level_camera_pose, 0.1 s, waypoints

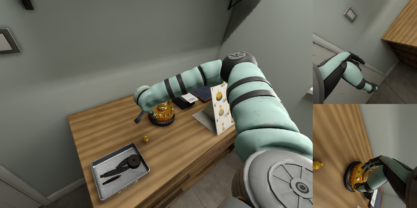R 7 454 477, 47 87 15, -49 11 86, 44, tips 13 11 104, 20 67 105, 5 67 105. L -493 253 49, 0 100 0, 43 0 -90, 46, tips 13 1 104, 13 -80 105, 5 -37 62. Base. Head -35 35. Camera 592, 3 63 77, 100 -5 0
R502614369547587515451511586044t500500500i500500500m500500500 L377563262500600500543500410046t500500500i500500500m500500500 B500500500 E500500

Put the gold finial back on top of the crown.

R499621362532581550412505547043t500500501 L377563262500600500543500410047 E502500
